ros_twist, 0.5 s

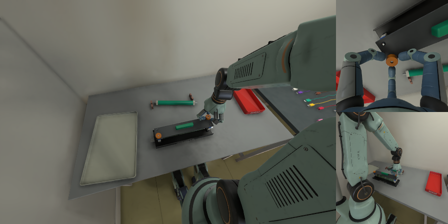R 295 -83 87, 0 0 -100, 84 54 0, 32, tips 0 -24 132, 21 12 132, -21 12 132. Base. Head -14 56. Camera 51 193 591, 54 -14 -83, -24 -97 0

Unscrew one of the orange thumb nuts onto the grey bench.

twist: {linear: {x: 0.000, y: 0.000, z: -0.001}, angular: {x: 0.01, y: -0.01, z: -2.09}}
gripper: {position: 0.032}
thumb: {thumb_x: 0.000, thumb_y: 0.000, thumb_z: 0.000}
index: {index_x: 0.000, index_y: 0.000, index_z: 0.000}
middle: {middle_x: 0.000, middle_y: 0.000, middle_z: 0.000}
cmd_vel: {linear: {x: 0.000, y: 0.000}, angular: {z: 0.000}}
head: {pan: 0.00, tilt: 0.00}
